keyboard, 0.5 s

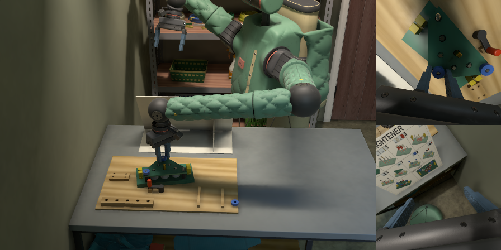R -102 811 1958, -18 90 -39, -91 0 41, 110. L -117 1063 1479, 0 100 0, -80 0 -60, 29. Base. Camera 1140, -1 53 85, 100 2 0

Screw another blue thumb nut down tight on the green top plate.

L> e3 x7
